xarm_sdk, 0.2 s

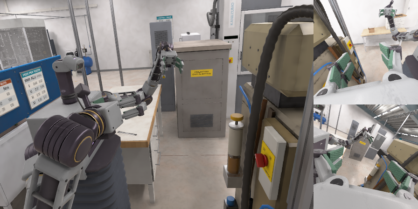R 363 -318 1535, 20 98 -7, 97 -19 16, 112. L 490 184 1523, 18 -93 -32, -97 -22 11, 81. Camera 520 -848 1729, -11 93 -36, 99 9 -8
right.set_servo_cartesian([362.9, -318.4, 1534.8, 113.6, -79.9, 145.2])
right.set_gripper_position(849)
left.set_servo_cartesian([490.0, 184.2, 1523.1, 161.6, -70.2, -59.7])
left.set_gripper_position(615)

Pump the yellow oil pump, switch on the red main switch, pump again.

right.set_servo_cartesian([362.4, -318.6, 1535.4, 113.3, -79.9, 145.5])
left.set_servo_cartesian([540.0, 184.6, 1495.7, 172.9, -62.1, -68.1])
left.set_gripper_position(441)
